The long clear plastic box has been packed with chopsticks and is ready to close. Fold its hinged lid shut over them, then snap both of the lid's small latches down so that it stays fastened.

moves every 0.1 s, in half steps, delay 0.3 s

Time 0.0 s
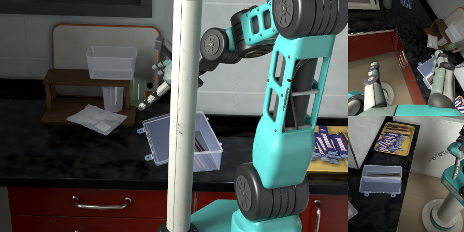C527 R492643559436564542531471591106t500436622i519562623m500562623r481562623

hold
R501504513506494492500t500503500i500497500m500497500r500497500
R502510533516484480500t500505502i500497501m500497501r500497501
R501518556525474466500t500516505i500492503m500492503r500492503
R501524573531468458500t500501499i500498499m500498499r500498499
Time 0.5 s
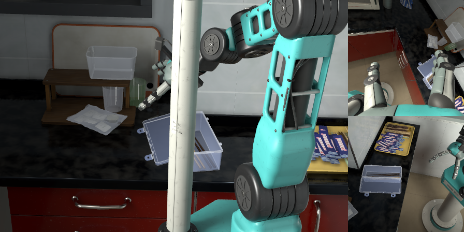C527 R492643559436564542530470591106t500436622i519562623m500562623r481562623

R501528580533462452500t500502498i500497499m500497499r500497499
R500530582534460450500t500498497
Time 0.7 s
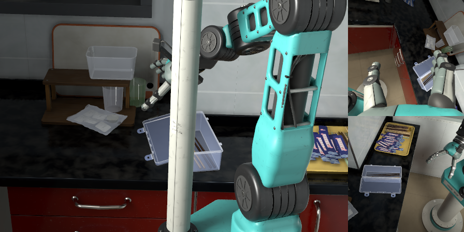C527 R493645564439567543520461590106t500439623i519560624m500560624r481560624

R499532584532458449500t500502498i500496499m500496499r500496499
R498532585528458449500t500506499
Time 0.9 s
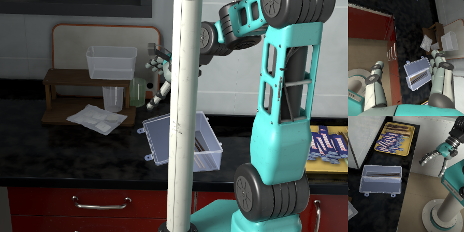C527 R493648572445572543500448586097t500444624i519556625m500556625r481556625

R496536587525458449500t500509500i500493500m500493500r500493500
R496538584523458448500t500509500
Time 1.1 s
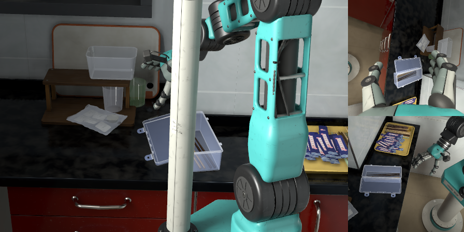C527 R493650579450575544482442579097t500444623i519556624m500556624r481556624

R496540584522458447500t500508500i500493500m500493500r500493500
R493540585519458447500t500507500
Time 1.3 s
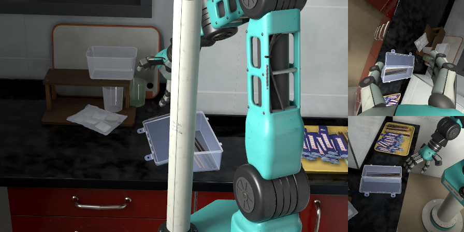C527 R493655591460580545453440565090t500447622i519552623m500552623r481552623

R494544583513458449500i500496500m500496500r500496500
R493548582512458447500t500499500i500495500m500495500r500495500
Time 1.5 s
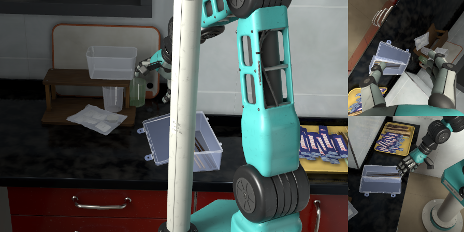C527 R492660601469583546432447551082t500452622i519549623m500549623r481549623

R491552581508460445500t500499500
R489554577506462446500t500501500
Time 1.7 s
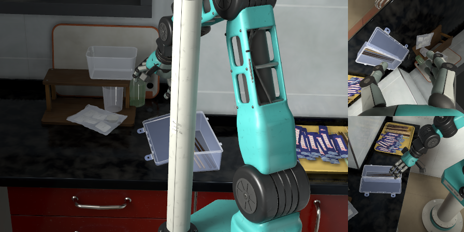C527 R492664610478586546416460535075t500455622i519545623m500545623r481545623

R488558574503462446500t500503500i500498500m500498500r500498500
R489564570498464446500t500504500i500498500m500497500r500497500
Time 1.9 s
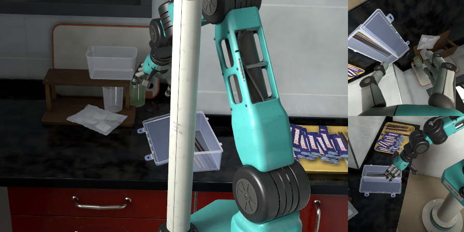C527 R491670619488588547405477519073t500455622i519543623m500543623r481543623

R486574563493468447500t500513500i500492500m500492500r500492500
R487580554490470447500t500501500i500499500m500499500r500499500
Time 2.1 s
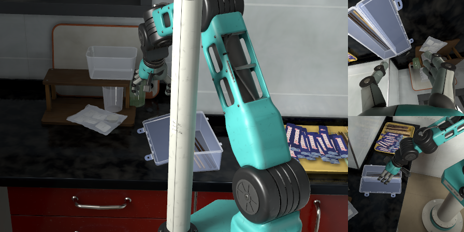C527 R490676627499588547400497505071t500455622i519541623m500541623r481541623

R486590539485474451500i500501500m500502500r500502500
R487600523480482455500
